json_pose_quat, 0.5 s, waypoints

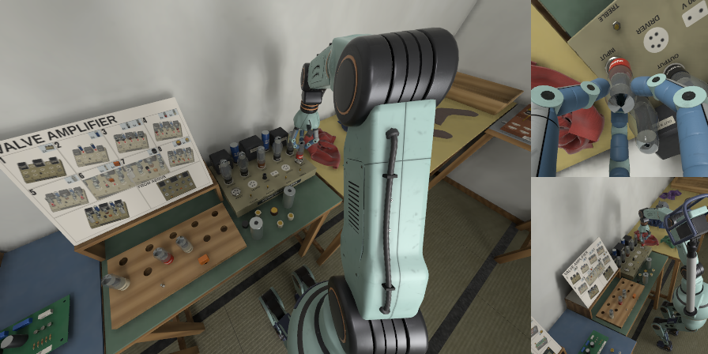R 446 -250 165, -1 0 -100, 90 44 -1, 23, tips 0 -19 145, 18 11 146, -16 9 146. Base. Camera 44 170 629, 55 -34 -77, -52 -85 0
{"arm": {"position": [0.446, -0.250, 0.165], "rotation": [0.006, -0.531, -0.847, 0.001], "gripper": 0.023, "thumb": [0.000, -0.019, 0.145], "index": [0.018, 0.011, 0.146], "middle": [-0.016, 0.009, 0.146]}, "base": [0.000, 0.000, 0.000]}

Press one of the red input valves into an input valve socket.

{"arm": {"position": [0.449, -0.260, 0.146], "rotation": [0.002, -0.525, -0.851, 0.004], "gripper": 0.008, "thumb": [0.000, 0.008, 0.128], "index": [-0.018, -0.010, 0.117], "middle": [0.020, -0.009, 0.118]}}
